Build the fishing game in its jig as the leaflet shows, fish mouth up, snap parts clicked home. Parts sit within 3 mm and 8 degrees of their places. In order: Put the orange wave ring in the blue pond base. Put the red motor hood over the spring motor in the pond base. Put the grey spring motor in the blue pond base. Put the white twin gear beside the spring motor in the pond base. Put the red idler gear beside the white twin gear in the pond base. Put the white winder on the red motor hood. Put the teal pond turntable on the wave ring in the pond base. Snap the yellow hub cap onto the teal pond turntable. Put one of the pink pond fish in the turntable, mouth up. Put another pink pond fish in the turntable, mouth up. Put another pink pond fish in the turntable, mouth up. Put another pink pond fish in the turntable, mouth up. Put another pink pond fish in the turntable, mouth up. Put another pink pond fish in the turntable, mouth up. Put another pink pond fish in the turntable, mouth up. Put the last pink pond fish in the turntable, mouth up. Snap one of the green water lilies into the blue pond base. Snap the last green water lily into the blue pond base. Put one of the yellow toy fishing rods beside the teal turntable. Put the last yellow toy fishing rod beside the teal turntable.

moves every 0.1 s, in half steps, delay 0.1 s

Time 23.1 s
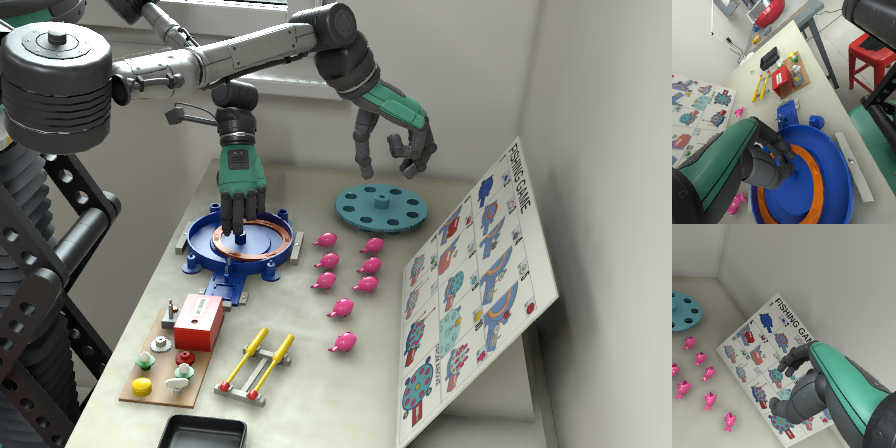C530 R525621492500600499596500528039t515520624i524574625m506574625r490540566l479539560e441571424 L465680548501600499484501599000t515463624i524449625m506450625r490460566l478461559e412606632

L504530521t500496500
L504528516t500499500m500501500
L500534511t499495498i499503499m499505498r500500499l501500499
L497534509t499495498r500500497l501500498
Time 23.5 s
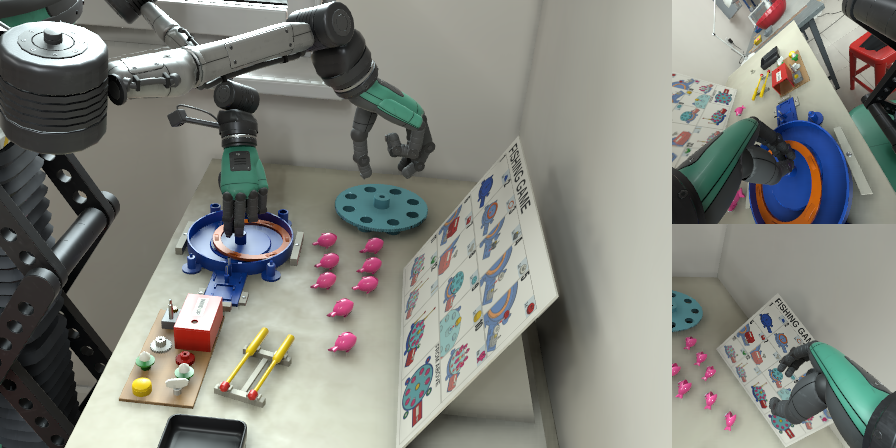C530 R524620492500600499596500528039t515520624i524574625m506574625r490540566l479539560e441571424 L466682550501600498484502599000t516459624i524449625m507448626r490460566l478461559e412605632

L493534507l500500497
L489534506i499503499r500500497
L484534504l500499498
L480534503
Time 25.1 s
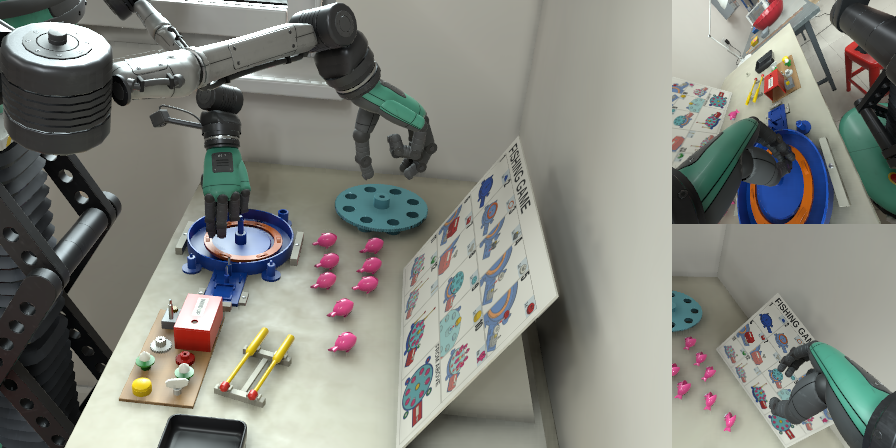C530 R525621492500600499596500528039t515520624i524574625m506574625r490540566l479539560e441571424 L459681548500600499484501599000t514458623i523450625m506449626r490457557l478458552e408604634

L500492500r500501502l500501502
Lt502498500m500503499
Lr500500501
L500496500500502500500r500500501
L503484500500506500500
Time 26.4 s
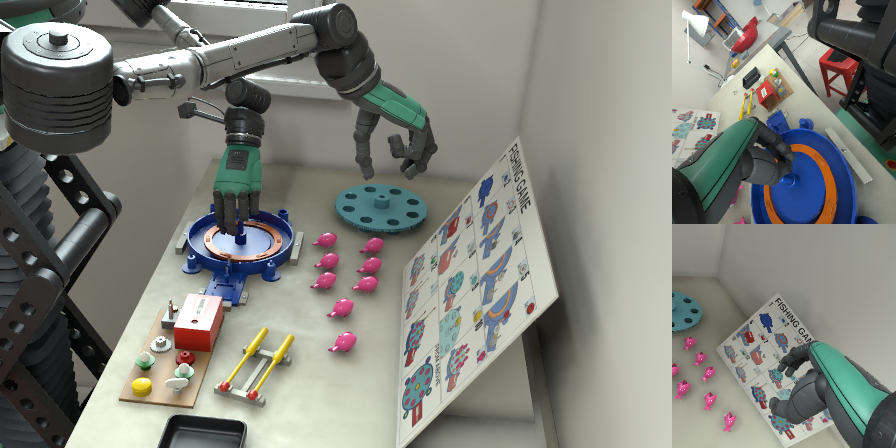C530 R525621492500600499596500528039t515520624i524574625m506574625r490540566l479539560e441571424 L464680547500600499510501599000t514459624i523450625m506449626r490459560l478460554e416606630

L500500500
hold
hold
L503516497
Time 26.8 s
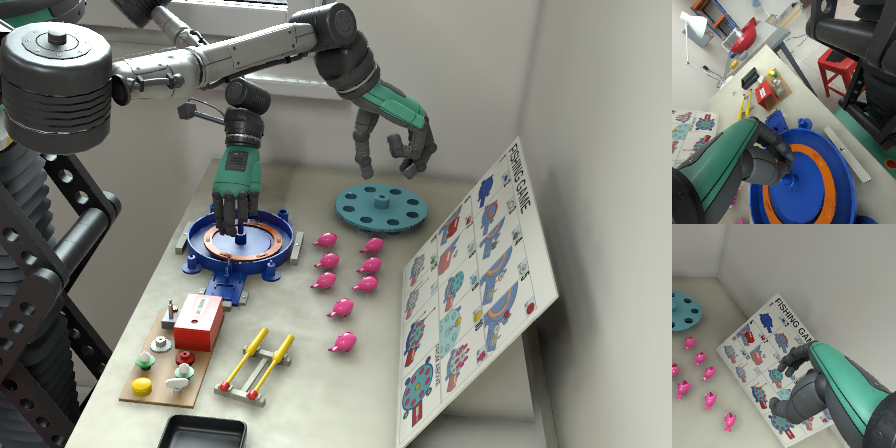C530 R525621492500600499596500528039t515520624i524574625m506574625r490540566l479539560e441571424 L464680547500600499510501599000t514459624i523450625m506449626r490459560l478460554e416606630

L504532496
L503532494
L500522497
L496510496
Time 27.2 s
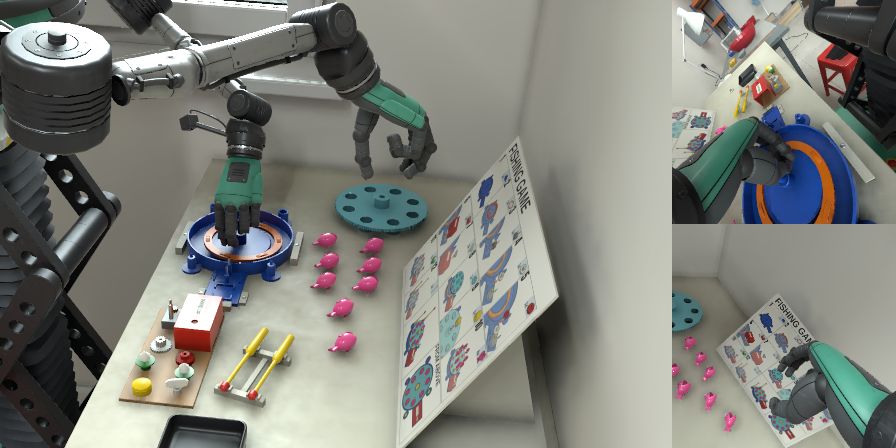C530 R525621492500600499596500528039t515520624i524574625m506574625r490540566l479539560e441571424 L464685546500600499510501599000t514459624i523450625m506449626r490459560l478460554e416609628

L491504494
L489500492m500502498
L489500492i500501499
L491500492
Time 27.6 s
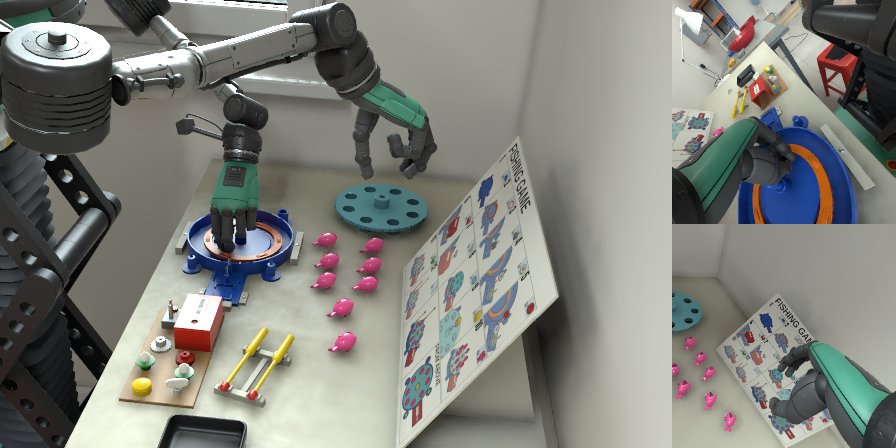C530 R525620492500600499596500528039t515520624i524574625m506574625r490540566l479539560e441571424 L463686545500600499510501599000t514459624i523450625m506449626r490459560l478460554e416610627

L491498492i500501500
L494488494t502496499i499502500m500503499l501500501
L497478497t502492497i499504498m500505497r500500499l501500500
L500466500t502490497i499505498m500507497r500499498l500499498
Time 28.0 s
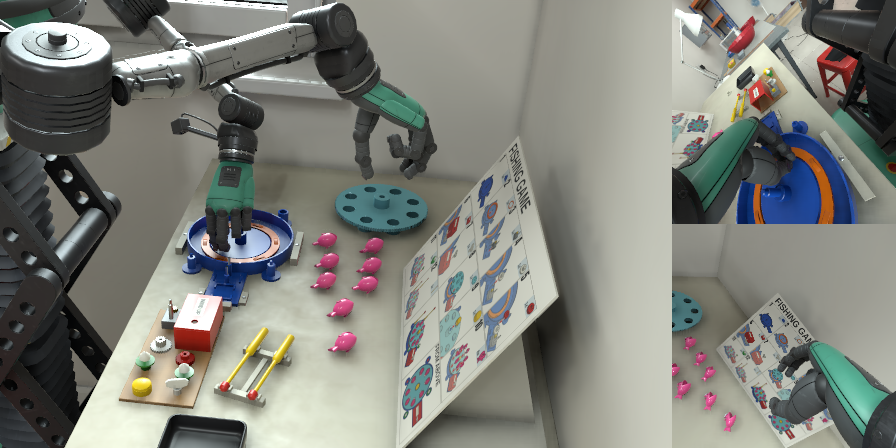C530 R525621492500600499596500528039t515520624i524574625m506574625r490540566l479539560e441571424 L461686544500600499510501599000t514458624i524450625m506449625r490459560l478460555e415610627

L500460500t502489496i499505498r500499497l500499498
L500472500t502489496i498505498m499507497l500499498
Li498506498m499507496r500499498l500499498
hold
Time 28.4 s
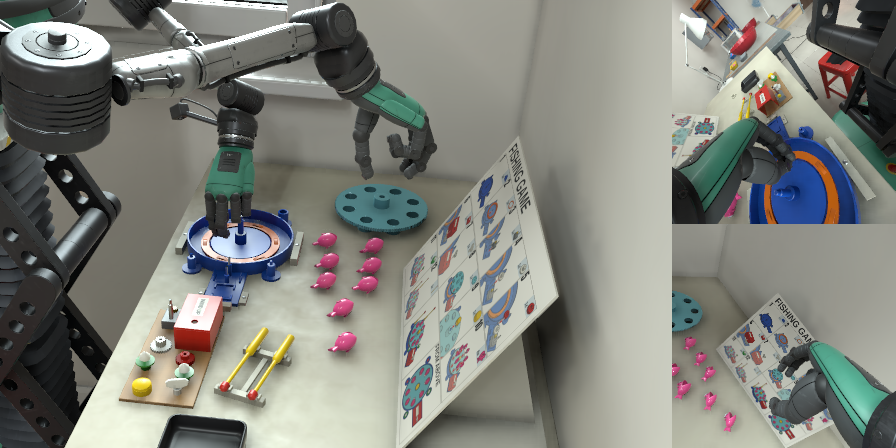C530 R525620492500600499596500528039t515520624i524574625m506574625r490540566l479539560e441571424 L461679544500600499510501599000t514457623i524451625m506450626r490458557l478459552e416607629

Lt501497499i499502499m500503498r500499498l500499498
L503500500500498500500t501499500i499501500m499502499r499500500l501500500
L513502493500492500500t501499499i500500499m499502499r500501502l501501502
L525506483500484500500m499502499r500501503l501502503
L535514476500478500500r500501503
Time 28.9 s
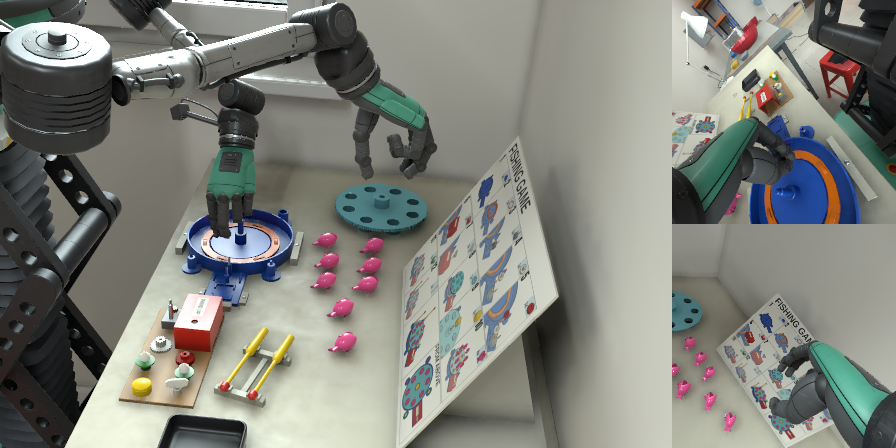C530 R525620492500600499596500528039t515520624i524574625m506574625r490540566l479539560e441571424 L462679543500600499508501600000t514458624i524450626m506449626r490457557l478458551e416608629

L537520474500478500500l500501502
L531522477500482500500
L521522484501486499500
L510518493
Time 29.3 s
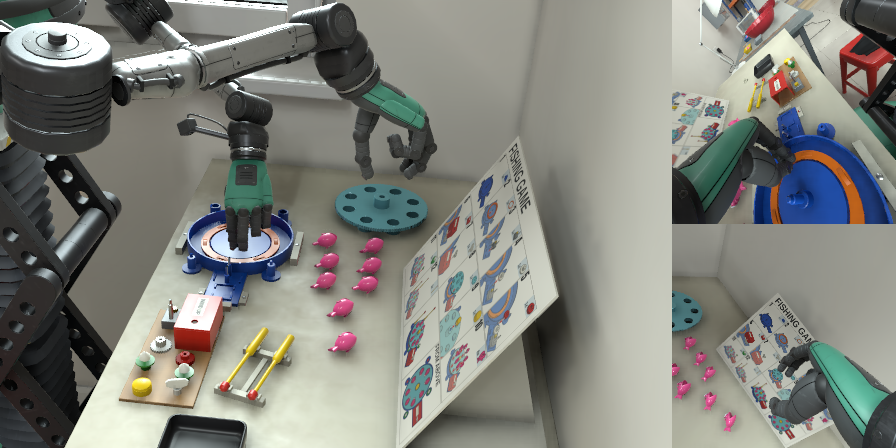C530 R525621492500600499596500528039t515520624i524574625m506574625r490540566l479539560e441571424 L469683538500600499493501600000t514460623i523453625m506450625r490458560l478460554e417613623

L503514497
L500510500t501497499
L500506500r500500501
hold
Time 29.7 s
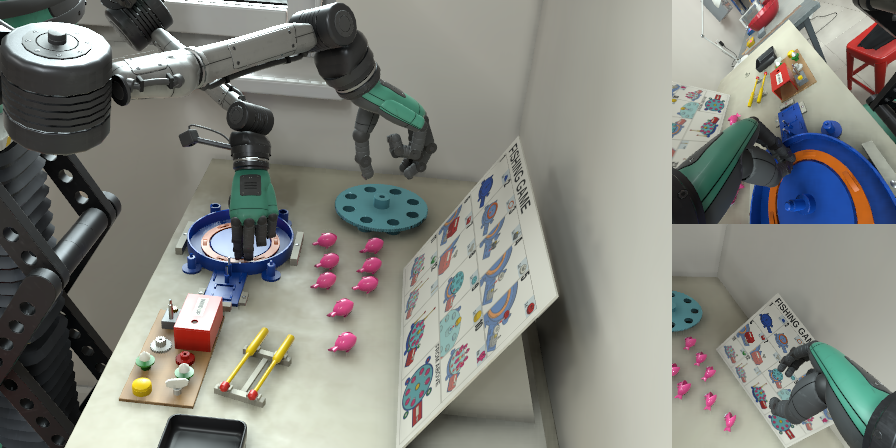C530 R525620492500600499596500528039t515520624i524574625m506574625r490540566l479539560e441571424 L471686537500600500490500600000t514460623i523453625m506450625r490458560l478460555e417614621

Li501498500
hold
Lt501497499
L499502501497500500500
L497502503489500500500
L500502506479498499500
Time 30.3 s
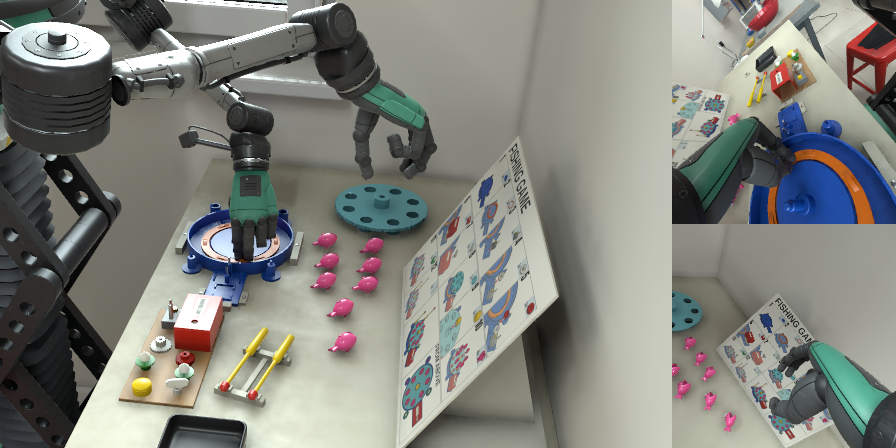C530 R525621492500600499596500528039t515520624i524574625m506574625r490540566l479539560e441571424 L471686537501600499490501600000t514460623i524453625m506450625r490458561l478460555e417614621

L503502506484494499500
L506502506493488499500
L509502503499480499500
L511502503500476500500t501498499
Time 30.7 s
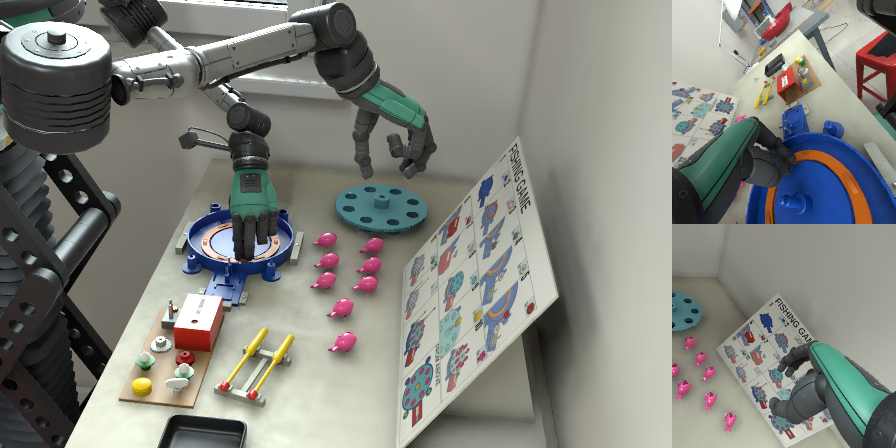C530 R524620492500600499596500528039t515520624i524574625m506574625r490540566l479539560e441571424 L471686538502599489486511598000t514460623i524453625m506450625r490458561l478460555e414614623

L514502503500474500500t501496499m500502499
L516502504500472500500r500500498l501499499
L511502506500474500500t501498499i501497500r500500499
L511502506501478499500t501494498i500500499m500503499l501500500
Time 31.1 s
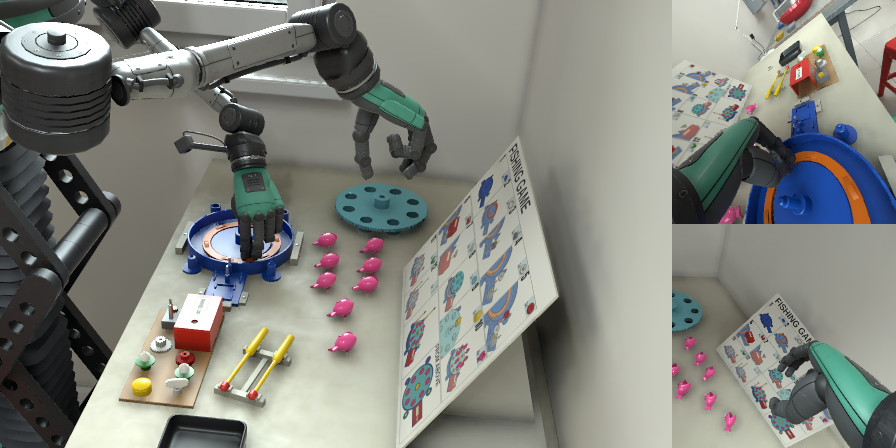C530 R525620492500600499596500528039t515520624i524574625m506574625r490540566l479539560e441571424 L474686538503599489468511594000t514459623i524453625m506451625r490458560l478460554e411614623

L507502504501484499500t501498499i501497500m500501499r500500499l500500499
L506502503500490500500m500501500r500501500l500501500
hold
Lr500500501l500500501
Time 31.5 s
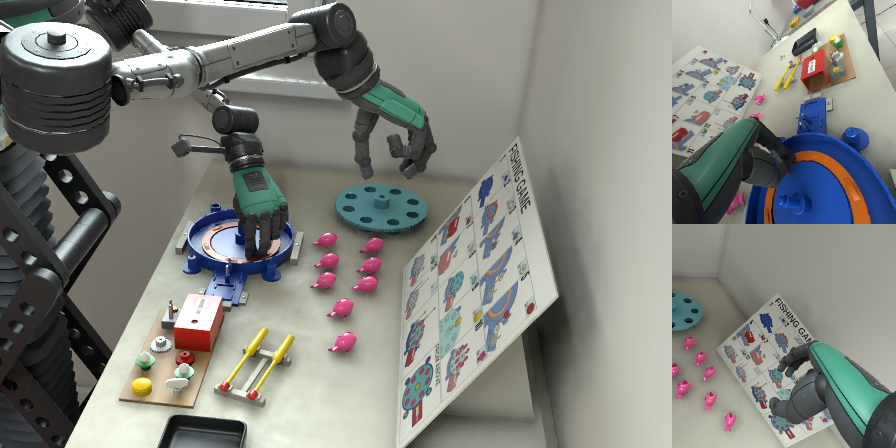C530 R525620492500600499596500528039t515520624i524574625m506574625r490540566l479539560e441571424 L475686539505599490457511590000t514460623i524453625m506451625r490458559l478460553e408615622

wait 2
L503502503500494500500
L507502504500488500500
L507502504500486500500
L506502503500486500500
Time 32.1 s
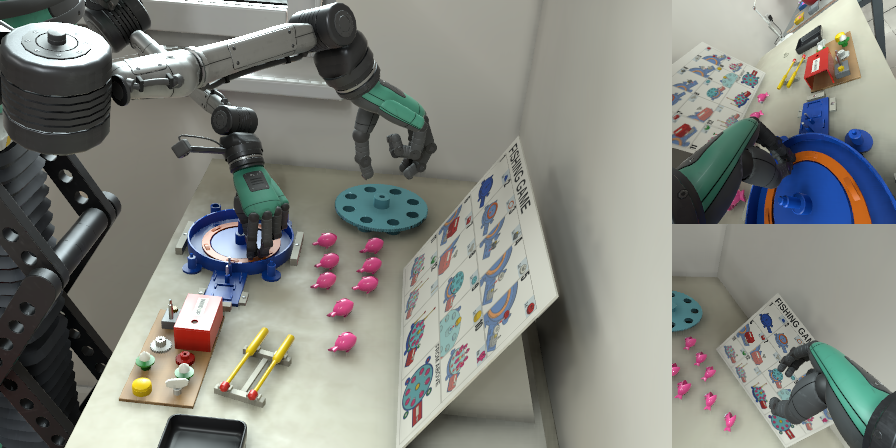C530 R525620492500600499596500528039t515520624i524574625m506574625r490540566l479539560e441571424 L476686539505599490455511588000t514460623i524453625m506451625r490459560l478460554e407616621

L503502503
L503500503501496499500
L501494501
L500484500
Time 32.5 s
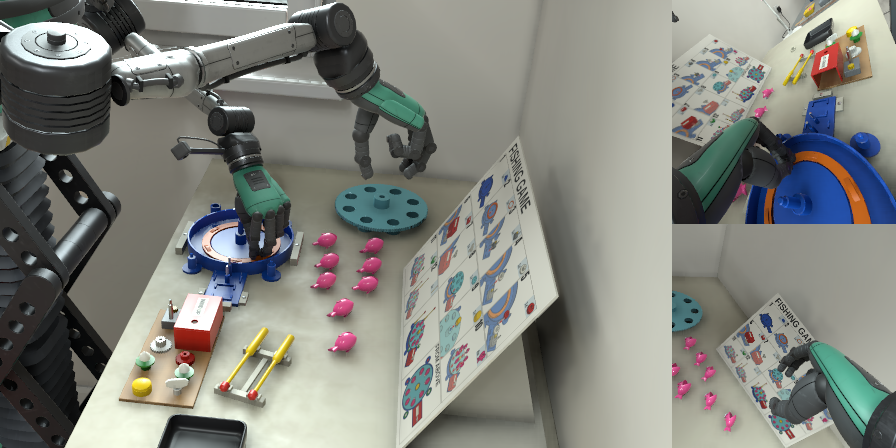C530 R525620492500600499596500528039t515520624i524574625m506574625r490540566l479539560e441571424 L477686540506599491448511585000t514460623i524453625m506451625r490459560l478460554e405617620

L500470500
L500464500
L500474500
hold
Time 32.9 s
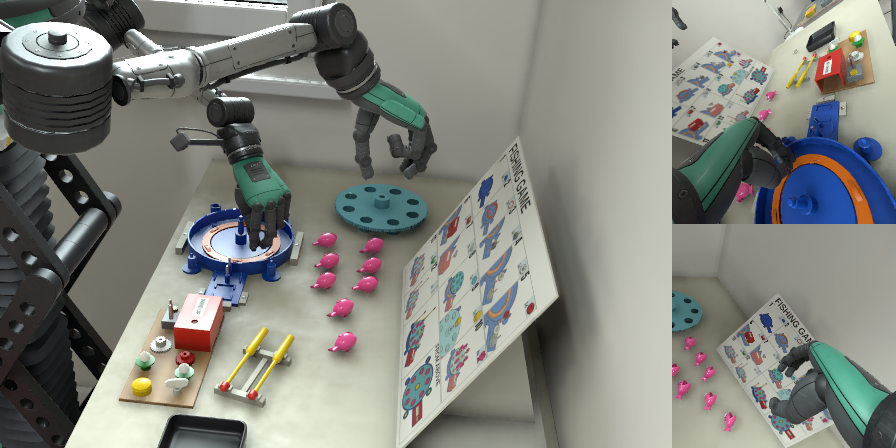C530 R525621492500600499596500528039t515520624i524574625m506574625r490540566l479539560e441571424 L477681540506599491448511584000t514460623i524453625m506451625r490459560l478460554e404616622

hold
hold
L500484497500504500500t501501500i501494501m501497500r500500501l501500501
L497470494500510500500t500516502i503479503m501482502r500500502l501500502
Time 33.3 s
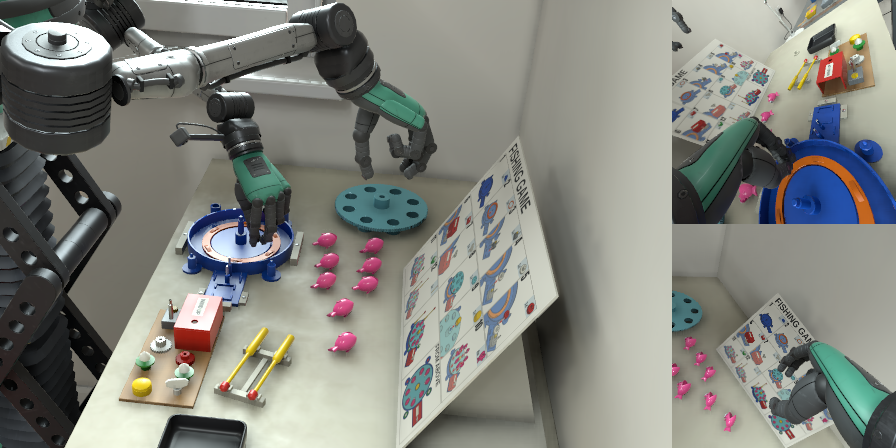C530 R525621492500600499596500528039t515520624i524574625m506574625r490540566l479539560e441571424 L477680540506599491448511584000t514460623i524453625m506451625r490459560l478460554e404616622

L494462483501528499500t500532502i504462503m501470502r500502504l500500503e531488511
L491462469501546499500t500534500i501465500m500470500e552488504
L487470453503560500500i499476497m499476498r500501503l500500502e565496488
L484482445503564500500t500510499i497490498
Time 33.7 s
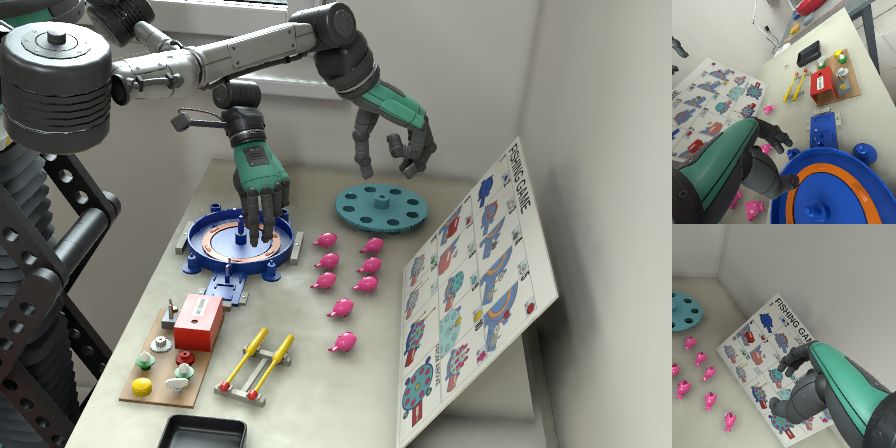C530 R524620492500600499596500528039t515520624i524574625m506574625r490540566l479539560e441571424 L476673536505599491464511593052t515488625i527419628m507423627r490460564l478460557e410614624

L481490437503568500500i498496499
L481494437503568497500m500498500l500501501
L480494435503568497500
L478496437501566499500t501499500
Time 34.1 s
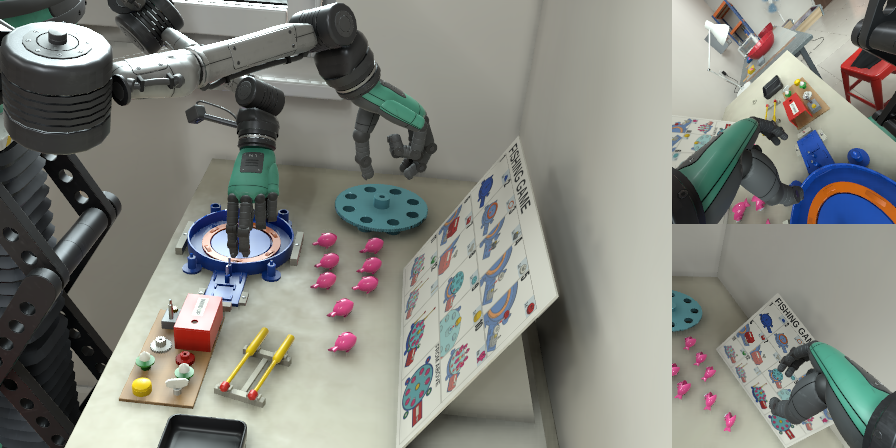C530 R525621492500600499596500528039t515520624i524574625m506574625r490540566l479539560e441571424 L472671524502600491512508599074t514498624i524409626m506410625r490460565l478460559e424615616

L480496438503566500500
L480496438504568499500
L481496437503568497500
L478498437503566497500
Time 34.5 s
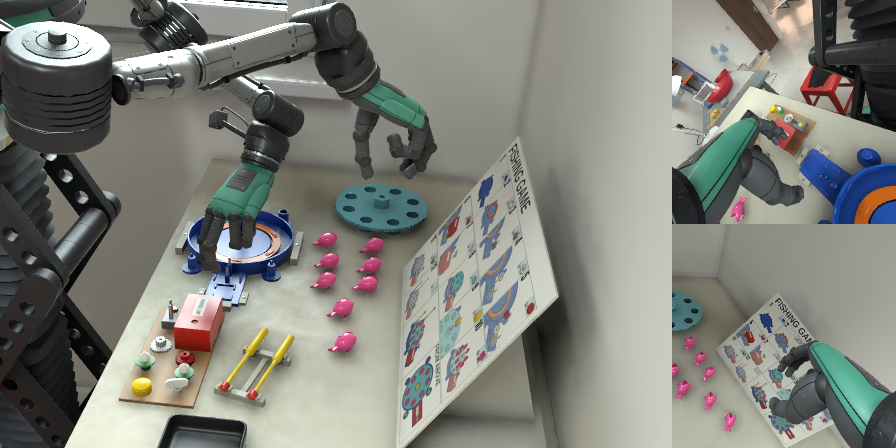C530 R525621492500600499596500528039t515520624i524574625m506574625r490540566l479539560e441571424 L467670511500600493557506582073t515497624i524409626m506409625r490460566l478461559e437616600

L478498437504566499500
L480496438504566499500
L480496438503566497500
L478500439503566497500
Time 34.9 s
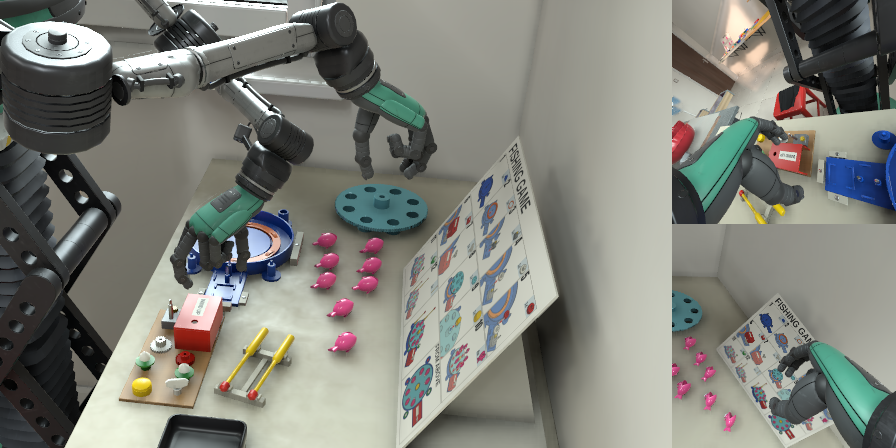C530 R525621492500600499596500528039t515520624i524574625m506574625r490540566l479539560e441571424 L463670498499600495589503545073t515497624i524409626m506409625r490460566l478461559e447613579

L481510445503562497500
L484518456503554500500e512456402
L491518475503540500500e509462433
L500514492501524499500e505476463
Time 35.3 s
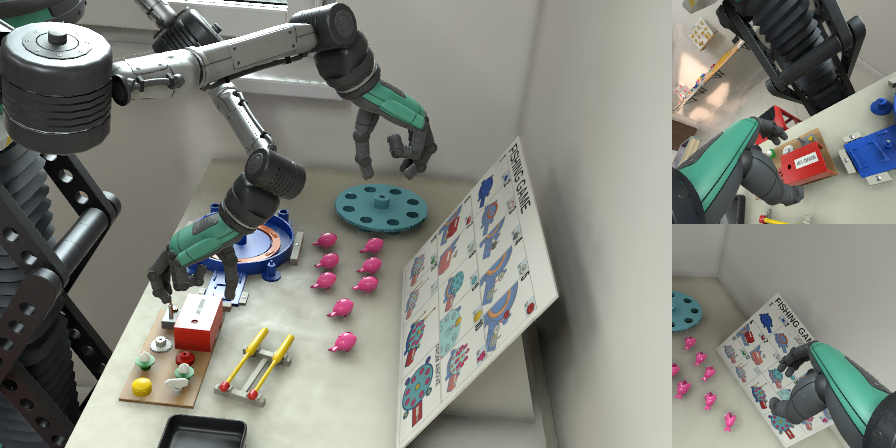C530 R525621492500600499596500528039t515520624i524574625m506574625r490540566l479539560e441571425 L459672486498600498600502502073t515497624i524409626m506409625r490460566l478461559e451606557

L500510500e503488486
L501504501499504499500e504492496
L500502500e503496500
hold
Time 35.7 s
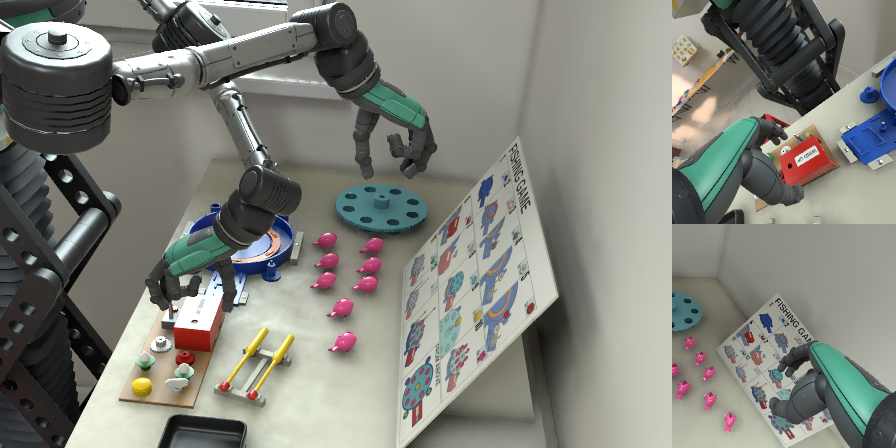C530 R525620492500600499596500528039t515520624i524574625m506574625r490540566l479539560e441571424 L459674485499600498600501490073t515497624i524409626m506409625r490460566l478461559e452602552

hold
L500498500
Rt500497500i500503500m500503500 L500500500t500496500i500501499m500503500
Rt500496500m500504500 L499514499t500494500i500503499m500505500
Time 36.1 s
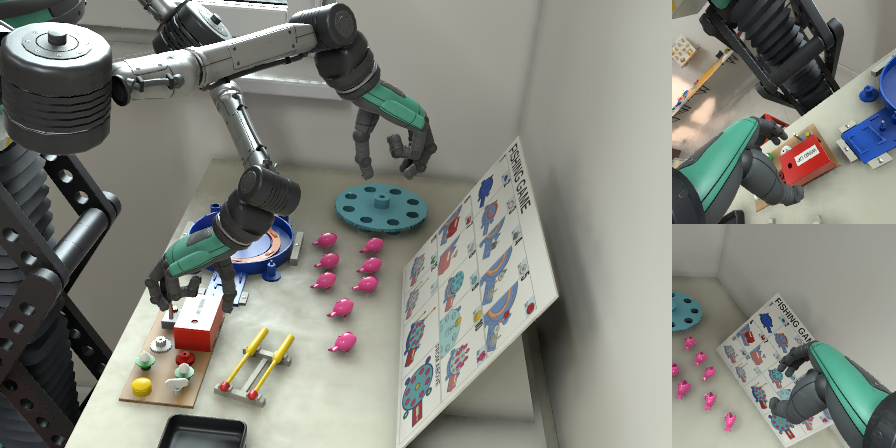C530 R525621492500600499596500528039t515519624i524574625m506574625r490540566l479539560e441571424 L459674485499600498599501490073t515497624i524409626m506409625r490460566l478461559e452602552

Ri500503500 L497528497t500494500i500504500m500505500e497494480
L499536499501502499500t500495500i500506500m500505500e494490475
L501532499t500495500i500506500m500505500e488496475
L499520499500500500500t500495500i500505500m500505500e490502485
